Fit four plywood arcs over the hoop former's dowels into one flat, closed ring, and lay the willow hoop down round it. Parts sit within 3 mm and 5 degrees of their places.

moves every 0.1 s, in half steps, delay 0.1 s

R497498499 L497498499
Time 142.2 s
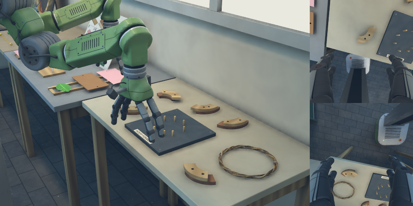C525 R487625488500600500428500569126t518426647i518574647m482574647r482426647e419580520 L460625613500600500572500431126t518574647i518426647m482426647r482574647e386578596

B504498497
B514495489
B527489478
R506502504 B539484468
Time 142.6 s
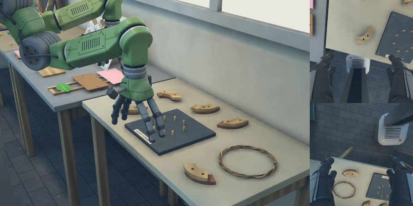C525 R489625486501600500430500571126t518426647i518574647m482574647r482426647e424580521 L465624612501600500570500429126t518574647i518426647m482426647r482574647e393578598

B546480463
B549479461
B546480463
L497498497 B539484468
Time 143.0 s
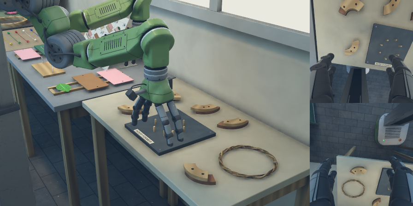C525 R505626483499600500438500578126t518426647i518574647m482574647r482426647e441580523 L495626610499600500562500422126t518574647i518426647m482426647r482574647e418578603

B527489478
B513495489
hold
hold
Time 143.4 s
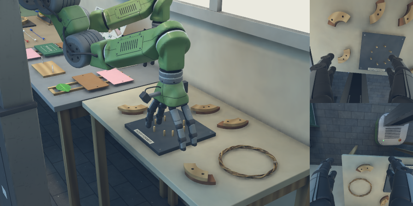C525 R509626480499600500441499581126t518426647i518574647m482574647r482426647e447580524 L505626607499600500559500419126t518574647i518426647m482426647r482574647e427578604

hold
hold
hold
hold
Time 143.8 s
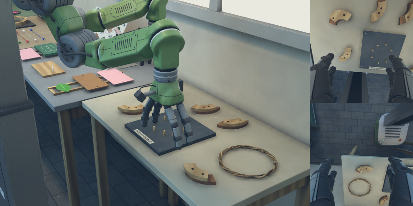C525 R507625480500600500441500581126t518426647i518574647m482574647r482426647e447580524 L502625607500600500559500419126t518574647i518426647m482426647r482574647e427578604

hold
hold
hold
hold
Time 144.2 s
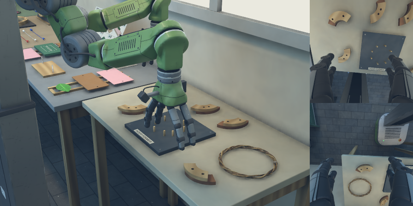C525 R509625480500600500441500581126t518426647i518574647m482574647r482426647e447580524 L504625608500600500559500419126t518574647i518426647m482426647r482574647e428578604

R503498507t500504500i500496500m500496500r500504500 L498500505500494500500t500495500i500505500m500505500r500495500
R513500521500502500500t500510500i500490500m500490500r500510500 L503500514500486500500t500490500i500510500m500510500r500490500
R531502548500506500500t500512500i500489500m500489500r500511500 L509502533500466500500t500488500i500512500m500512500r500488500
R546502576500510500500t500510500i500489500m500489500r500511500 L512502551500444500500t500490500i500511500m500511500r500489500
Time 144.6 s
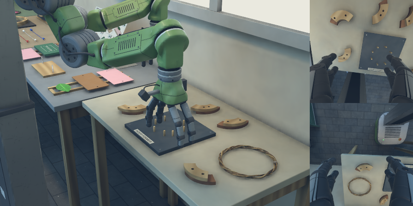C525 R510625483500600500442500581117t518433647i518566647m482566647r482434647e447580524 L504625609500600500564500424116t518566647i518434647m482434647r482566647e428578604

R561502600500512500500t500507500i500489500m500489500r500511500 L516504569500424500500t500493500i500511500m500511500r500489500
R570500616501512497500t500505500i500489500m500489500r500511500 L518504579501412497500t500495500i500511500m500511500r500489500
R574502623501514497500t500505500i500489500m500489500r500511500 L519504583502408499500t500495500i500511500m500511500r500489500
R577502624502514499500t500506500i500489500m500489500r500511500 L520504580500408500500t500494500i500511500m500511500r500489500
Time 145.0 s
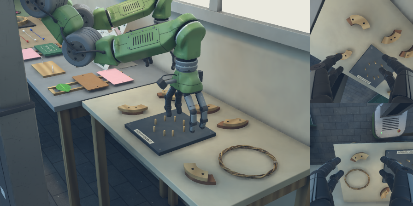C525 R523626504500600499449501586094t518443647i518553647m482553647r482447647e449578522 L507627624500600500595500469093t518557647i518447647m482447647r482553647e432577609

R577502624502514499500t500507500i500489500m500489500r500511500 L521504582500408500500t500493500i500511500m500511500r500489500
R579502623502514499500t500508500i500489500m500489500r500511500 L520504580502408499500t500492500i500511500m500511500r500489500
R577502624502516499500t500509500i500496500m500496500r500504500 L519504583502406499500t500491500i500505500m500505500r500495500
R577500624501516497500t500509500i500495500m500495500r500505500 L518504579502410499500t500491500i500505500m500505500r500495500
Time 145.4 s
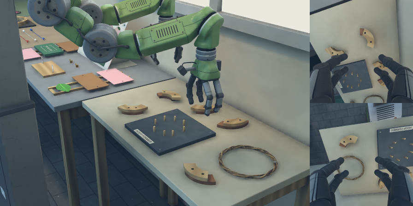C525 R539627529499600499458500591072t518452647i518540647m482540647r482460647e461576523 L512628640499600500594501533071t518548647i518460647m482460647r482540647e438575617

R577500624503514497500t500509500i500496500m500496500r500504500e588488540 L516502571502420499500t500491500r500496500e518484523
R578500626503514497500t500499499i500499499m500499499r500501499 L512502556501436497500t500500499r500498500e522480528
R577500624502514499500t500509498i500484497m500484497r500516497 L506500534500460500500t500491499i500517497m500517497r500483497
R576498622501514497500t500503500i500499500m500499500r500501500 L502496514500482500500t500497500i500501500m500501500r500499500
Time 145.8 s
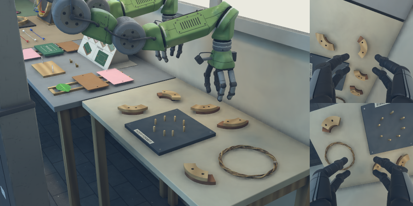C525 R557628558499600499469501595058t518460646i518534646m482534646r482466646e484571534 L516629654500600500563500577056t518539646i518467646m482467646r482533646e444570625

R576500620501514497500t500508500i500490499m500490499r500510499 L497498503t500492499i500508498m500508498r500492498
R571500614503514497500t500500501i500506501m500506501r500494501 L496500500t500501500i500493501m500493501r500507501
R557498591503512497500
R539498564501508497500 Lt500502501
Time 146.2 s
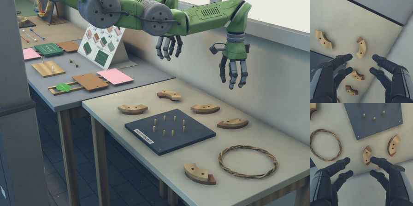C525 R572629580499600499478501598051t518465647i518533646m482533646r482467646e502561548 L516629655500600500562500579052t518535646i518467646m482467646r482533646e444570625

R521496535
R507496512
hold
R497498499502500499500
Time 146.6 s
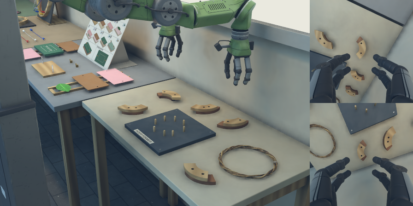C525 R575629585500600499479501598054t518465647i518535647m482535647r482465647e505557551 L516629655500600500562500579054t518536647i518465647m482465647r482535647e444570625

R497498499
hold
hold
hold
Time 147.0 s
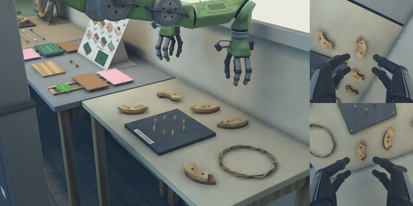C525 R575629585500600500479500598054t518465647i518535647m482535647r482465647e506557551 L516629655500600500562500579054t518536647i518465647m482465647r482535647e444570625

R496496500 L496496500
R493494499
hold
L496498500
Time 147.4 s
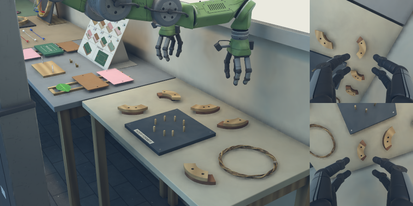C525 R574628585500600500479500598054t518465647i518535647m482535647r482465647e505558551 L516628655500600500562500579054t518536647i518465647m482465647r482535647e444570625

hold
hold
R497500499 L498502501
R497510499e503512503 L497510499e503512501
R497524499e503528503 L496524500e503528501
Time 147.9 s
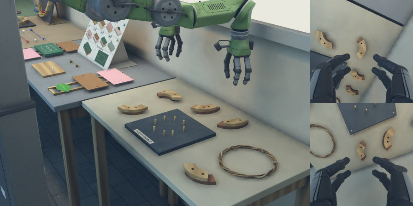C525 R574629585500600500479500598054t518465647i518535647m482535647r482465647e505558551 L516629655500600500562500579054t518536647i518465647m482465647r482535647e444570625

R496538500e501540502 L496538500e500540500
R497546499e503548503 L498546501e503546501
R497556499e503552503 L497556499e503552501
R497560499e503552503 L497562499e503552501
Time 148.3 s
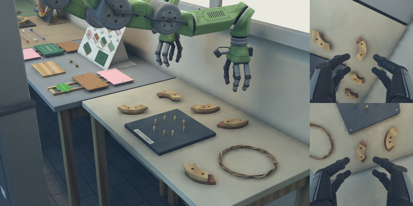C525 R574636585500600500479500598054t518465647i518535647m482535647r482465647e505566551 L515636655500600500562500579054t518536647i518465647m482465647r482535647e444578625

R498556501e503548503 L497556499e503548501
R496548500e503546503 L497548499e503546501
R496542500e503544503 L498544501e503544501
R496544500e503546503 L497546499e503544501
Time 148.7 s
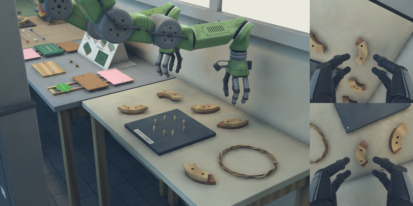C525 R574648585500600500479500598054t518465647i518535647m482535647r482465647e505576551 L516648655500600500562500579054t518536647i518465647m482465647r482535647e444588625

R497546499e503546503 L497544499e503544501
R498544501e503544503 L497544499e503546501
R498544501e503544503 L498544501e503546501
R497542499e503544503 L496544502e503544501
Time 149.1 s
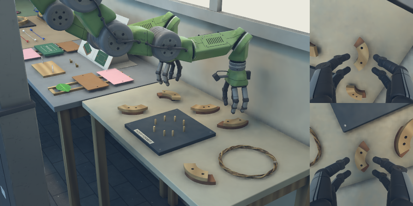C525 R574658585500600500479500598054t518465647i518535647m482535647r482465647e505586551 L516658655500600500562500579054t518536647i518465647m482465647r482535647e444598625

R497536499e503542501 L496536500e503542501
R497522499e503532501 L496524500e503532501
L497510499
hold
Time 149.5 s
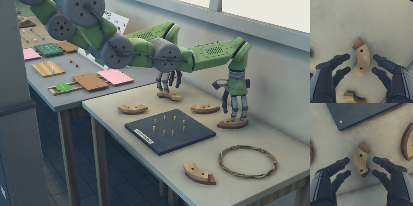C525 R575666585500600500479500598054t518465647i518535647m482535647r482465647e505595551 L515666655500600500562500578054t518536647i518465647m482465647r482535647e444607625

hold
hold
hold
R500514500
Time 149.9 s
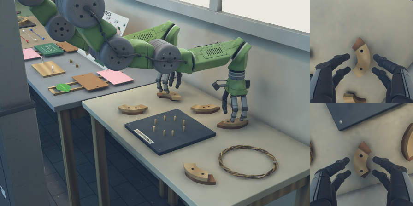C525 R574666585500600500479500598054t518465647i518535647m482535647r482465647e505595551 L516666655500600500562500579054t518536647i518465647m482465647r482535647e444608625

R504528498
R503536497
R501534497
R497522499
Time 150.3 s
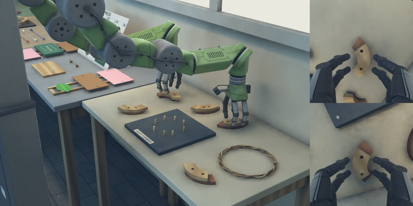C525 R575672585500600500479500598055t518465647i518535647m482535647r482465647e507596551 L516666655500600500562500579054t518536647i518465647m482465647r482535647e444608625

hold
hold
hold
Rt500503500i500497500m500497500r500503500
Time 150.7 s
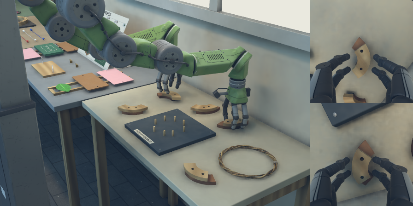C525 R575674585500600500479500598055t518465647i518535647m482535647r482465647e507596551 L516666655500600500562500579054t518536647i518465647m482465647r482535647e444608625

Rt500509500i500492500m500492500r500508500
Rt500512500i500488500m500488500r500512500
Rt500508500i500492500m500492500r500508500
Rt500505498i500493498m500493498r500507498
Rt500511496i500483495m500484495r500516495
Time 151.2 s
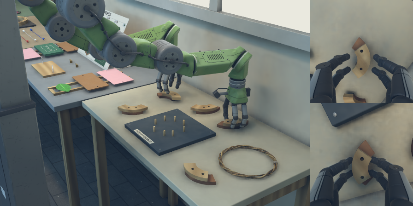C525 R576674585500600500479500598038t518473647i518528647m482527647r482473647e507596551 L516666655500600500562500579054t518536647i518465647m482465647r482535647e444608625

Rt500518493i500474490m500475490r500525490
Rm500475491r500525491
R497496499i500475491
R497490499t500517494
R497480499
